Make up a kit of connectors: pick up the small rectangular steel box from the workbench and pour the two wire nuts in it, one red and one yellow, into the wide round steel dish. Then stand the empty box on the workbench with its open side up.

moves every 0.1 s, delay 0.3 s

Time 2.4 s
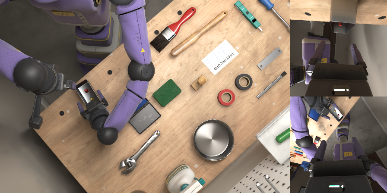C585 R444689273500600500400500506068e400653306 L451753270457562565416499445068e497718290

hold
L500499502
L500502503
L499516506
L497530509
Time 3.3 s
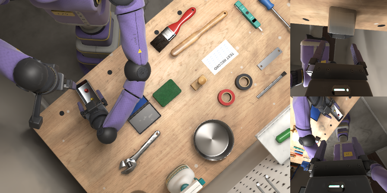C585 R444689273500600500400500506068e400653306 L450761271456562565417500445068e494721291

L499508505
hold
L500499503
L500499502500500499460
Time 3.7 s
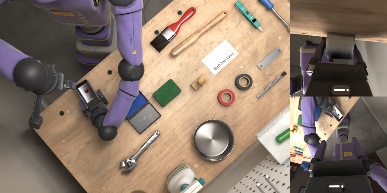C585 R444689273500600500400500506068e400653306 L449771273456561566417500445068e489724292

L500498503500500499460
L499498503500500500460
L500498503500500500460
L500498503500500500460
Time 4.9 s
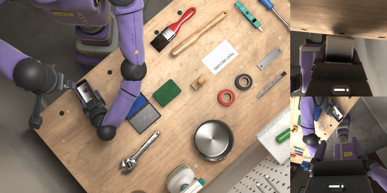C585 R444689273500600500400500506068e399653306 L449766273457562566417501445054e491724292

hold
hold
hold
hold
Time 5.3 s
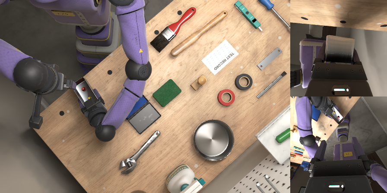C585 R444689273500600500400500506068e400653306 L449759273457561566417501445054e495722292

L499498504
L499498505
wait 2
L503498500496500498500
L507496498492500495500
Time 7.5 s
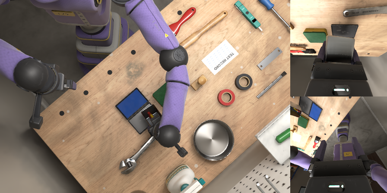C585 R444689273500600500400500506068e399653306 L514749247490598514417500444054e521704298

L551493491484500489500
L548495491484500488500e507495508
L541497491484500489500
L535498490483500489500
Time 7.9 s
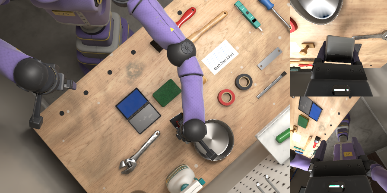C585 R444689273500600500400500506068e399653306 L538746242504600493417500444054e526701301

L528500488483500489500
L521500487483500489500
L514500488483500489500
L509500491484500489500
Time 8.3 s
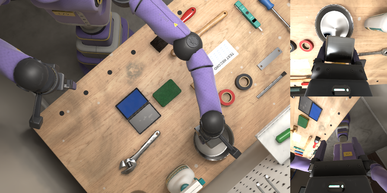C585 R444689273500600500400500506068e399653306 L556745237519594473417500444054e530701306

L505500494484500489500
L503499496483500489500
L501498499483500489500
L499497501484500489500
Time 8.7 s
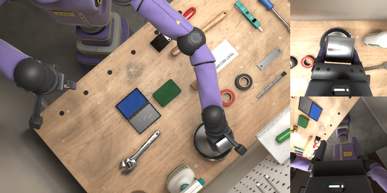C585 R444689273500600500400500506068e399653306 L565745231533580451417500444054e533704310

L497497503484501490500
L495496505484501490500
L494495507484500489500
L495494508484500489500
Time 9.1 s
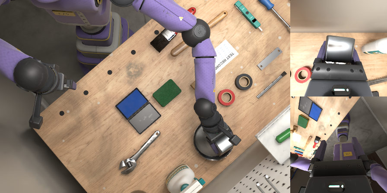C585 R444689273500600500400500506068e399653306 L567745229546559434417501444054e537706317

L495495507486500491500
L496496506490500494500
L497497504494500497500
hold
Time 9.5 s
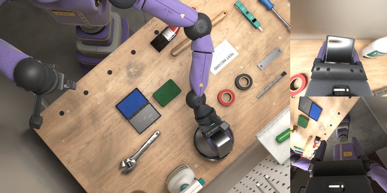C585 R444689273500600500400500506068e399653306 L566744231553531421417501444054e538710322

hold
hold
hold
hold
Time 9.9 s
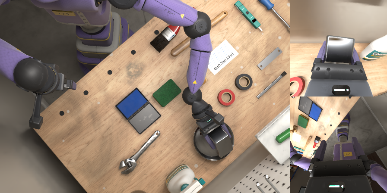C585 R444689273500600500400500506068e399653306 L565743232555520419417500444054e538711323

L498497501
hold
hold
hold
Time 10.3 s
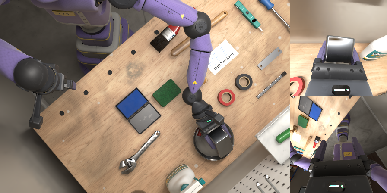C585 R444689273500600500400500506068e399653306 L565743232555520419417500444054e538711323

L500500500504500502500
L502501497510500506500
L503501496513500509500
L503501496515500510500
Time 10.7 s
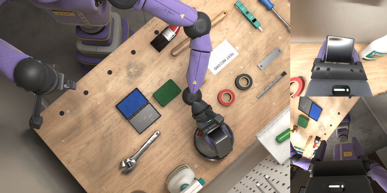C585 R444689273500600500400500506068e399653306 L564743232555520419417500444054e538711323

L502502496516500510500
L501501498515500510500
L499500501515500510500
L497500503516500510500
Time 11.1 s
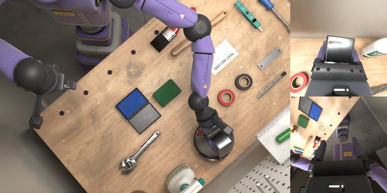C585 R444689273500600500400500506068e399653306 L566744229550544426417500444054e538708320

L494499506516500511500
L493498508516500511500
L491497511516500510500
L488497513516500510500
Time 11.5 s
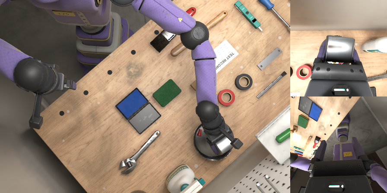C585 R444689273500600500400500506068e399653306 L567745229543565437417500444054e535706314

L482497516516500510500
L475497518516500510500
L469498518516500510500
L463499517516500511500
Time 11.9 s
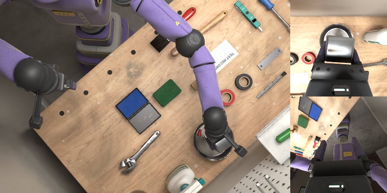C585 R444689273500600500400500506068e399653306 L563745233528586458417500444054e531703308

L456501515516499511500
L450503514516499510500
L446505515516500510500e486499486
L444506516516500510500e484503487
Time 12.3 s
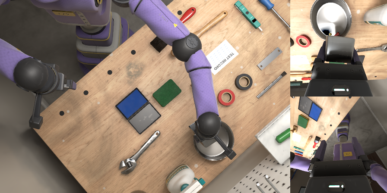C585 R444689273500600500400500506068e399653306 L549744239513597481417500445054e529701304

L444506517515500509500e484506487
L443506517514500509500
L444505518513499508500
L444505520513499508500
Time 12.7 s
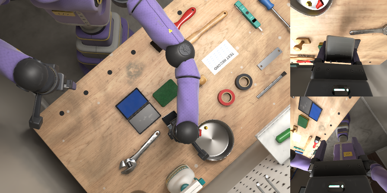C585 R444689273500600500400500506068e399653306 L526747244497600504417500445054e524701300

L445508521513499508500
L447510521512500508500
L448513522511500508500
L448515523511499507500
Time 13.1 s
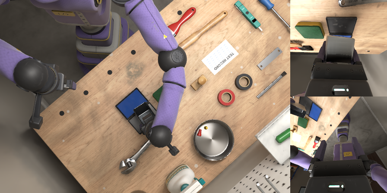C585 R444689273500600500400500506068e399653306 L502749251485596524417500445054e519705296

L449515524511499507500e481514494
L449513524511499507500
L449512524511499507500
L450511524512500507500
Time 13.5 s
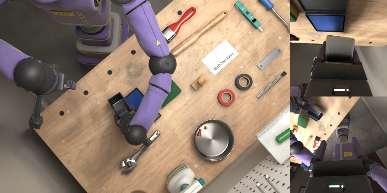C585 R444689273500600500400500506068e399653306 L479755259474588539417500445054e513712294

L455511523513500508500
L462511520513499509500
L475513515512499508500
L488515509510499506500
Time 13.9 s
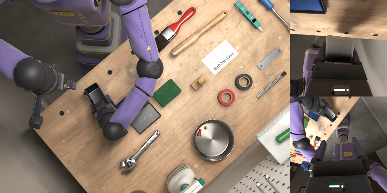C585 R444689273500600500400500506068e399653306 L458760269465576554416500445054e504718292

L496515505505499503500
L499514504
L500511503500500500500
L500507502
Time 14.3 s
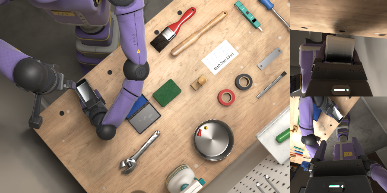C585 R444689273500600500400500506068e400653306 L449766273457563565417500444054e493723292

hold
L500499503
hold
hold
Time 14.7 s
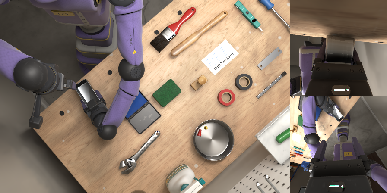C585 R444689273500600500400500506068e400653306 L448771273456561566417500444054e490725292

hold
hold
hold
L500498504
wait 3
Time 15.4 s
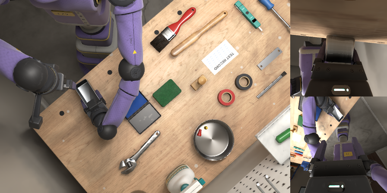C585 R444689273500600500400500506068e400653306 L448771273456562565417500444054e490725292

L500499503500500500514
hold
hold
hold
hold
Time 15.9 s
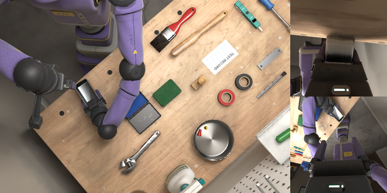C585 R444689273500600500400500506068e400653306 L449772273456562565417500444054e490725293

hold
L500493502
L501485501
L503473499
L504459497
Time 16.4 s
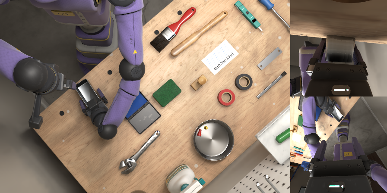C585 R444689273500600500400500506068e400653306 L449772273456561565417500444068e490725292

L504452497
L503453497e508476491
L502464498e504477491
L501483500
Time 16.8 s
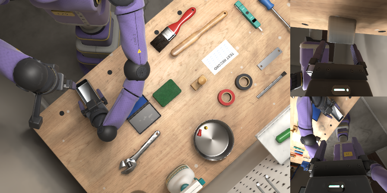C585 R444689273500600500400500506068e400653306 L449763272456562565417500444068e495722292

hold
hold
hold
hold
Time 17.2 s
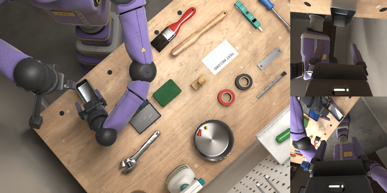C585 R444689273500600500400500506068e400653306 L451746270456562565417500444068e498715289

hold
L499500502
hold
hold
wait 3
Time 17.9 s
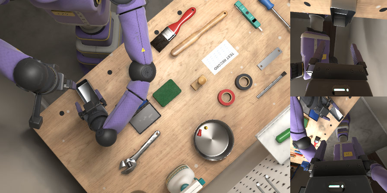C585 R444689273500600500400500506068e400653306 L451746270456561565417500444068e498715289

hold
hold
hold
hold
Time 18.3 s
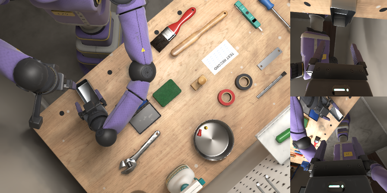C585 R444689273500600500400500506068e400653306 L451746270456561565417500444068e498715289

hold
hold
hold
hold
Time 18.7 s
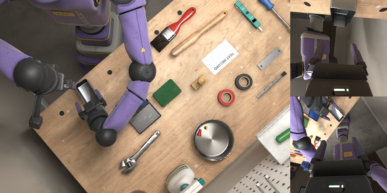C585 R444689273500600500400500506068e400653306 L451746270456561565417500444068e498715289

done
